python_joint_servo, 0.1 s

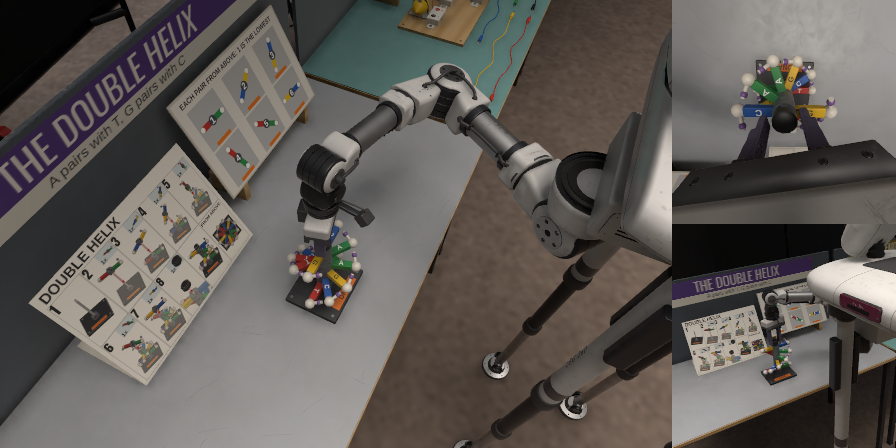R joints 37 92 -79 116 -83 99 -116, 650 154 962, 1 0 -100, -27 96 0, 42. Torso joints 624. Base. Camera 386 610 1803, 26 -50 -83, -89 -45 0
arm.servo_j([0.648, 1.612, -1.377, 2.016, -1.455, 1.723, -2.030])
arm.gripper.move(0.042)
torso.move(0.624)
base.move(0.000, 0.000, 0.000)

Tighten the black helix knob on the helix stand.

arm.servo_j([0.647, 1.604, -1.377, 2.017, -1.462, 1.727, -2.361])
torso.move(0.625)
